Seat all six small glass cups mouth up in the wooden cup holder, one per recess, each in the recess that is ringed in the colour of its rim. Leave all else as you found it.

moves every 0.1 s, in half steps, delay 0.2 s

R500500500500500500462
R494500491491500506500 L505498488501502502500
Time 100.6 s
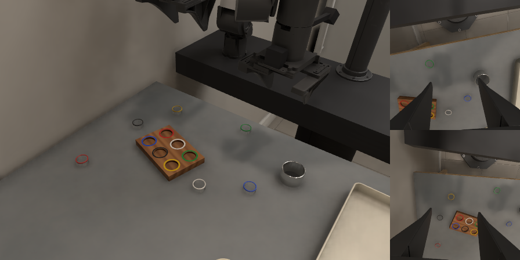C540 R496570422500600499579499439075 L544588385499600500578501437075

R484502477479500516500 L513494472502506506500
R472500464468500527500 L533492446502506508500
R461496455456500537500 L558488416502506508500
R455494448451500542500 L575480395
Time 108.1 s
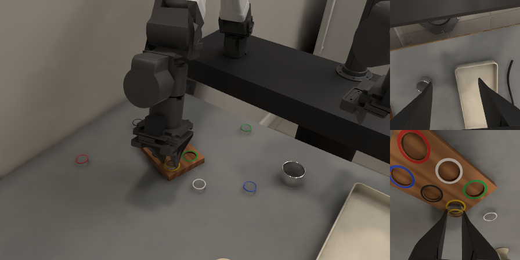C540 R488615362487594468593500462024 L579588357498600501578502437075

hold
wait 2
R498506494498500499513
R495486491494500502500
R494464485488500503500
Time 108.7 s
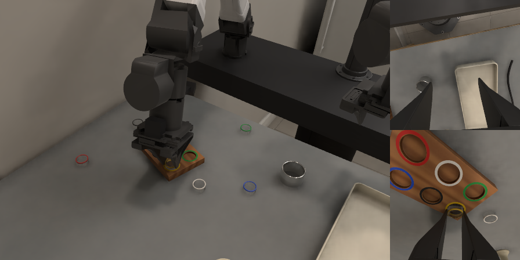C540 R488616363488594468593500462028 L579588357498600501578502437075

R494444477481498507500
R495426460470496512500
R500414440459494517500
R515422432453492519500
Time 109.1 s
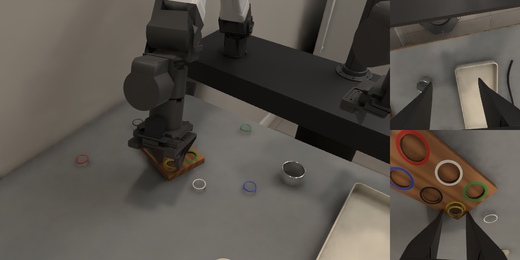C540 R488614362487593467593500462037 L579588357498600501578502437075

R535442429455488518500
R557466435459484515500
R566486445466484511500
R562516461477486508500
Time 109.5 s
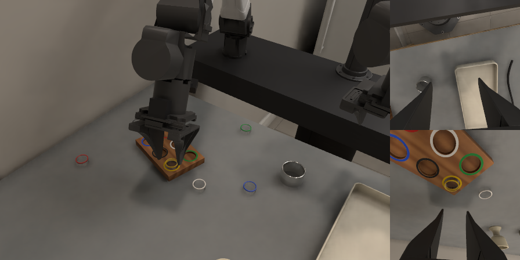C540 R491606354483585450594499467037 L579588357498600501578502437075

R553538473487490506500
R537538482491494505500
R525540491497496503500
R514542498501500502500
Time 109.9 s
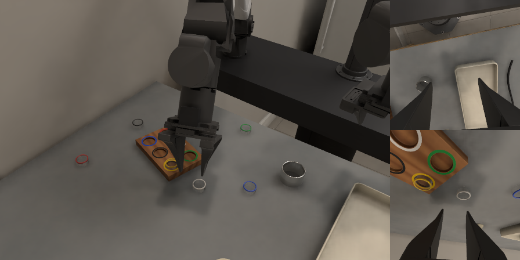C540 R501609351486581443597499475037 L579588357498600501578502437075

R505544505504502501500
R504540507
hold
hold
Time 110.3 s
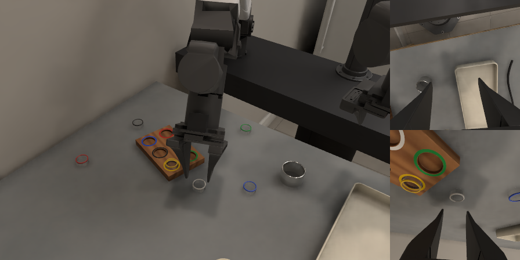C540 R502612350486581442597499476037 L579588357498600501578502437075

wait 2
R505532505503500497500
R507542504505498495500
R508552506509498494500
R507556511
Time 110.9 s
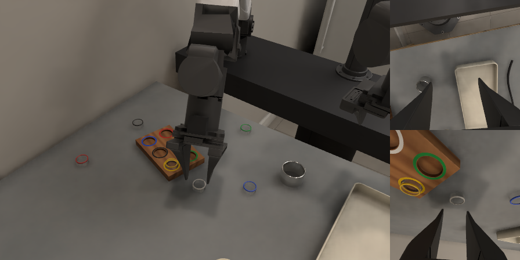C540 R502613350486581442597499476037 L579588357498600501578502437075

R506548509509498495500
hold
hold
hold
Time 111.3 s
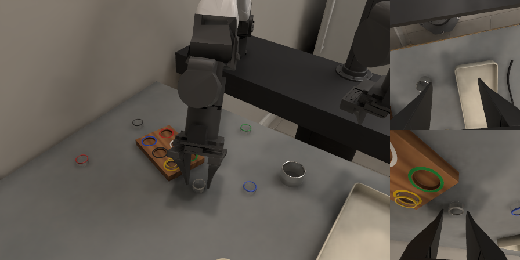C540 R502618351487583446597499476037 L579588357498600501578502437075

hold
R501508498499500498485
R497502497498500501500
R497492495496500501500
R497480490494500502500
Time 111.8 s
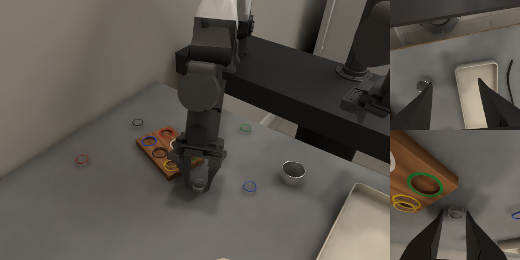C540 R502619352487583446597499476025 L579588357498600501578502437075

R495464491490500501500
R493444496488502501497
R481428524492506500500
R469416560500510500500
R450424607512518497500
R439448643523524494500
